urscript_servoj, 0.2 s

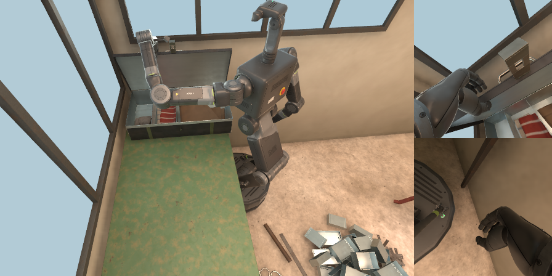R joints -27 9 -2 58 -3 -10 10, 67 -297 493, -27 -8 -96, 96 -4 -27, 16, tips 15 31 125, 21 62 126, 4 62 125, -13 62 122, -27 65 110. L joints 86 53 -55 84 93 -71 -9, 561 264 1267, 19 -16 -97, -75 61 -25, 31, tips 15 -23 125, 21 -69 126, 4 -69 125, -13 -70 122, -27 -71 109. Torso joints 394. Base. Camera -495 885 1933, 46 -45 -77, -70 -71 0
servoj([-0.4722, 0.1617, -0.0407, 1.0155, -0.0441, -0.1763, 0.1715]) # right
rq_move(213) # right
set_thumb([0.015, 0.031, 0.125]) # right
set_index([0.021, 0.062, 0.126]) # right
set_middle([0.004, 0.062, 0.125]) # right
set_ring([-0.013, 0.062, 0.122]) # right
set_little([-0.027, 0.065, 0.110]) # right
servoj([1.5004, 0.9280, -0.9523, 1.4733, 1.6147, -1.2375, -0.1623]) # left
rq_move(173) # left
set_thumb([0.015, -0.023, 0.125]) # left
set_index([0.021, -0.069, 0.126]) # left
set_middle([0.004, -0.069, 0.125]) # left
set_ring([-0.013, -0.070, 0.122]) # left
set_little([-0.027, -0.071, 0.109]) # left
set_torso([0.394])
set_base([0.000, 0.000, 0.0000])

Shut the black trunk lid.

set_thumb([0.015, 0.031, 0.124]) # right
set_index([0.021, 0.062, 0.125]) # right
set_middle([0.004, 0.063, 0.125]) # right
servoj([1.5029, 0.9254, -0.9532, 1.4703, 1.6151, -1.2413, -0.1618]) # left
rq_move(183) # left
set_thumb([0.014, -0.027, 0.124]) # left
set_index([0.021, -0.070, 0.126]) # left
set_base([0.000, 0.000, -0.0005])
